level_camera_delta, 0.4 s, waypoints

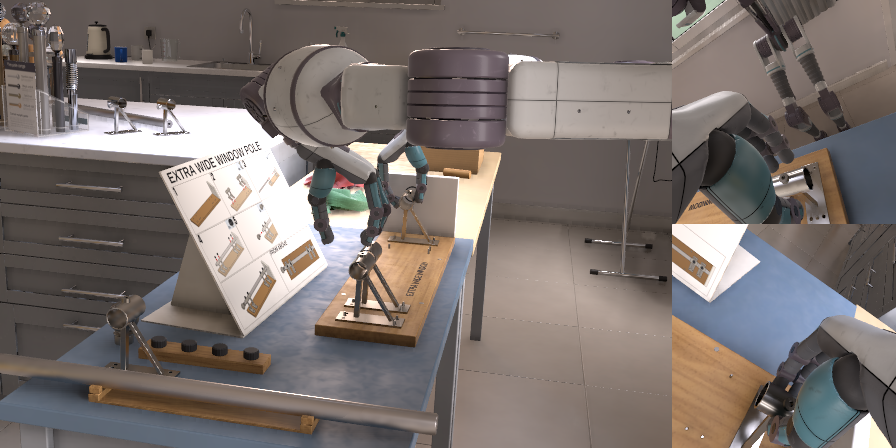R 173 421 1845, 24 97 -8, -94 25 22, 28, tips 21 34 153, 34 82 155, 9 82 154. L 31 367 1335, 4 100 0, -100 4 0, 42, tips 21 -26 153, 33 -89 155, 9 -89 155. Base. Camera 533, 1 26 97, 100 -3 0

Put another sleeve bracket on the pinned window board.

R500500499500500500503t500499500i500502500m500502500 L446504471500445501501t500500500i500500500m500500500 B500500500
